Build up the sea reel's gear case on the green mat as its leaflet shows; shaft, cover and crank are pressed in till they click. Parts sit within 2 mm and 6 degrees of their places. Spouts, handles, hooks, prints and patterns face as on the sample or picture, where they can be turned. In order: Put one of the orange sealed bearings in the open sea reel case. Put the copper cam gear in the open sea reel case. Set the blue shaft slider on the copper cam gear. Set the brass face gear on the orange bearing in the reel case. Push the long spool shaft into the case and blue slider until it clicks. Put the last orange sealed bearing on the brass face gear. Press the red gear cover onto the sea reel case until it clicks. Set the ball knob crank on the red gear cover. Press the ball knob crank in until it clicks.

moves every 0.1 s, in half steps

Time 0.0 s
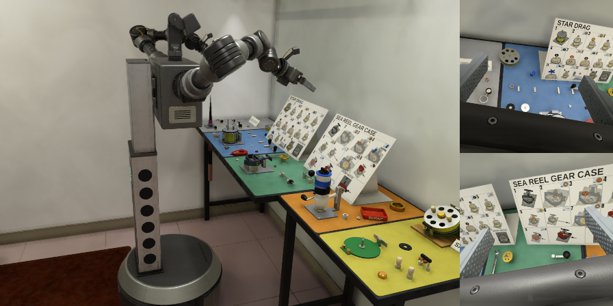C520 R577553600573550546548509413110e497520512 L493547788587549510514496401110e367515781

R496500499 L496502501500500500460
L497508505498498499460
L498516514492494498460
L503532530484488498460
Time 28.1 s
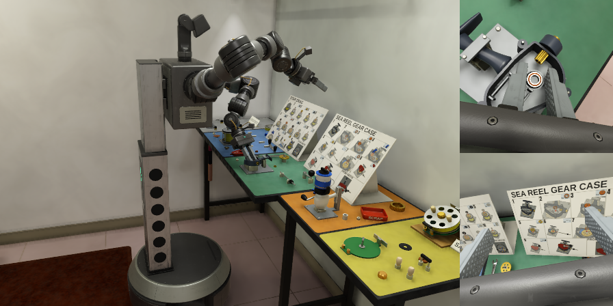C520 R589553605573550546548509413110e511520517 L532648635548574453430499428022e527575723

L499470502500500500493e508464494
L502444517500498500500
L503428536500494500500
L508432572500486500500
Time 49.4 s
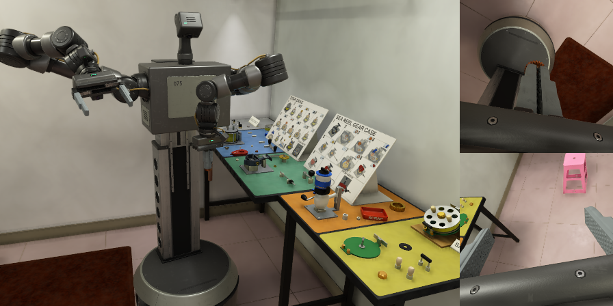C520 R427553481558550435422509438110e328520544 L485628562500600499420499440003e541534565

B500500567
R504498502 B500500571
L502500501 B500500575
L502500501 B500500580
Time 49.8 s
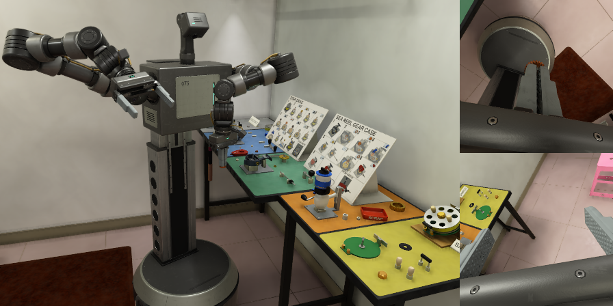C520 R455553479568550446434509425110e349519521 L498628569500600499432499427003e554534585

R502500501 B500500583
B500500586
B500500587
B500500588
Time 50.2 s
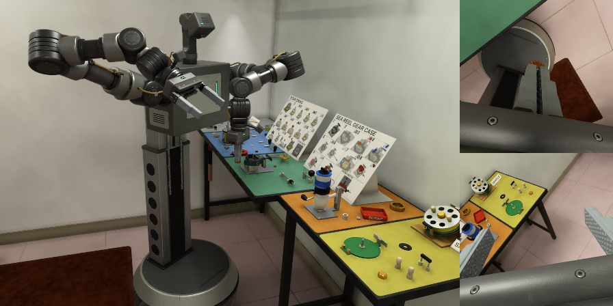C520 R492553485579550464454509412110e381519501 L513628583500600499451499413003e564534612

B500500588
B500500588
B500500588
B500500586
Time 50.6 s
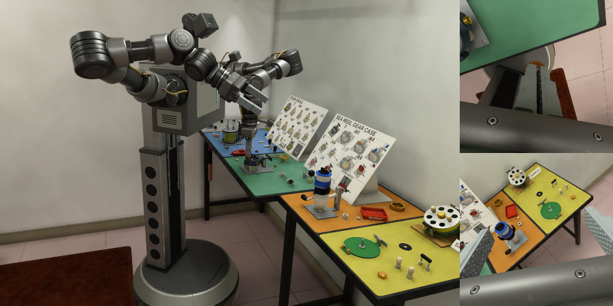C520 R533553503586550488481509402110e417519488 L526628603500600499478499403003e566534641

B500500583
B500500580
B500500578
B500500572
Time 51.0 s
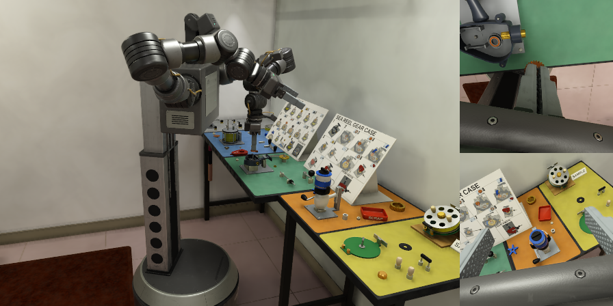C520 R562553526586550508504509400110e453519484 L531628621500600499501499400003e562534668

B500500567
B500500561
B500500556
B501500550
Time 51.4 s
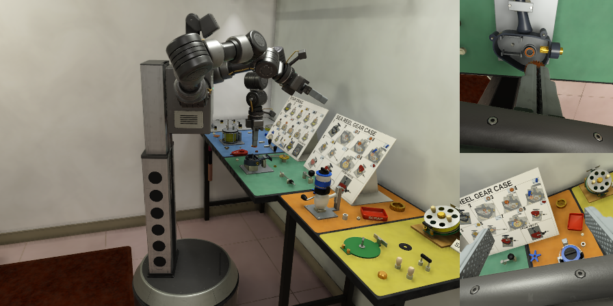C520 R580553548583550523522509403110e480519487 L533628636500600499519499402003e555534688

R498500498 B501500543
B500500535
R498500498 B499500528
R496498498 L498498498 B500500520
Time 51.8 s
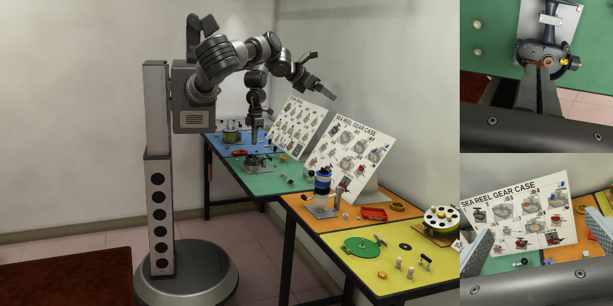C520 R589553563580550532532509406110e496520491 L533628645500600499529499404003e549534699

B500500513
R498500498
hold
hold
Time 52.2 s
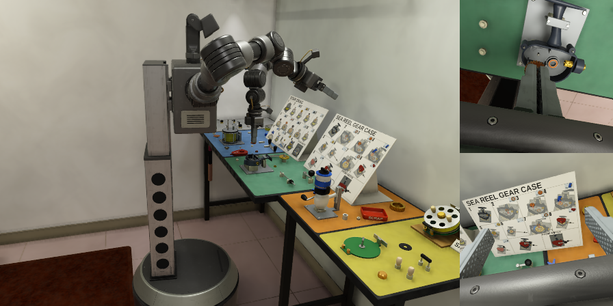C520 R591553566580550534534509406110e499520492 L532628647500600500532499405003e547534701

hold
L500500500
L500500500
hold
hold
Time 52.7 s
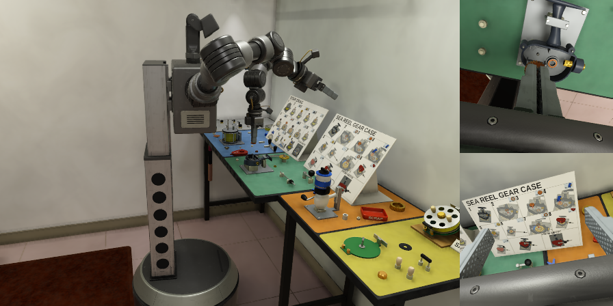C520 R590553566580550534534509406110e499520492 L532628647500600500531499405003e547534701

L498510498500494500500
L496524496500488500500
L493544491500476502500
L493558489500470502500
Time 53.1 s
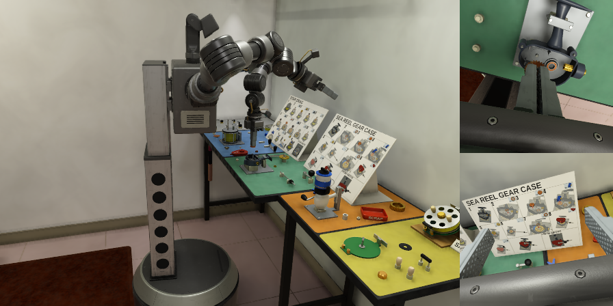C520 R590553565580550534534509406110e499520492 L532632646500600500538500408003e548538699

L493564489500474502500
L495560493
L496540496
L498522500
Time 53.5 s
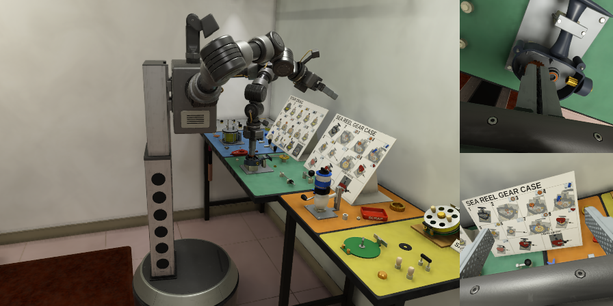C520 R590553565580550534534509406110e499520492 L531643644499600500549500413003e550548696

hold
hold
L500500500
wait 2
L500502500
L500506500502498500500
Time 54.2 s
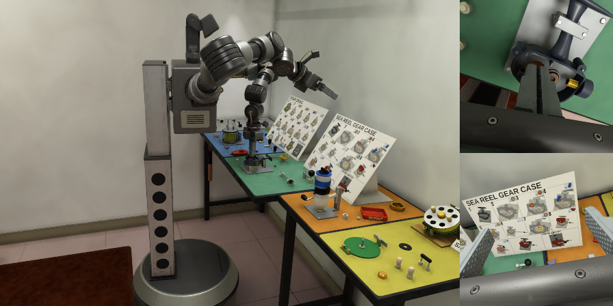C520 R590553565580550534534509406110e499520492 L531644644499600500549500413003e550549696

L500508502
L500510502
L500510500
L500512500
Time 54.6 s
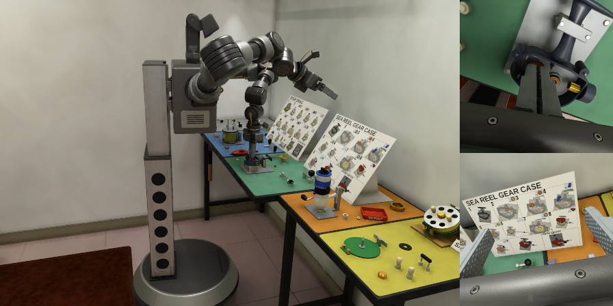C520 R590553565580550534534509406110e499520492 L531646645499600501549501413003e550550696

L500512500
L500512500
L500510500
L500510500
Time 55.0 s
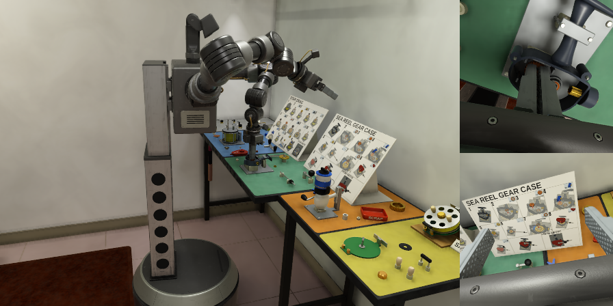C520 R590553565580550534534509406110e499520492 L531648644499600500549501413003e550552695

L500508500
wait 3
L500502500
L500500500500500500510
L500500500500500500506
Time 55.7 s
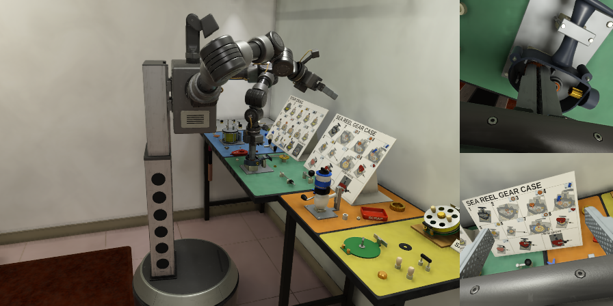C520 R590553565580550534534509406110e499520492 L531649644499600501550501413006e550553695

L500498500
L500486498
L500472504500502500529
L506456525500504498500
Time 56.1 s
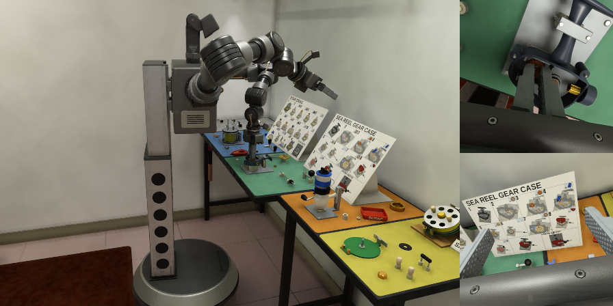C520 R591553565580550534534509406110e499520492 L531646645499600501549501413011e550551695

L511452549498508496500
L520464584501514492500e498454582
L525484611501520490500e494470602
L530500626501522488500e488484615
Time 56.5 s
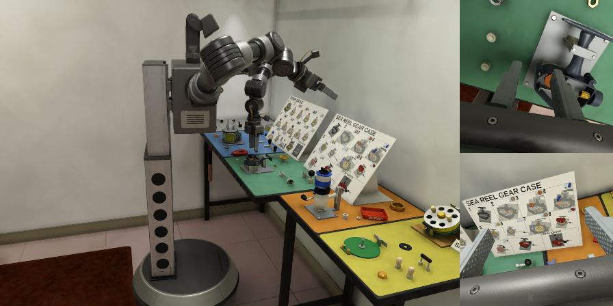C520 R590553565580550534534509406110e499520492 L534640658504600501542499409036e549543709

L529502628501522488500
L528502625501522488500
L528502625501522488500
L528502625501520488500
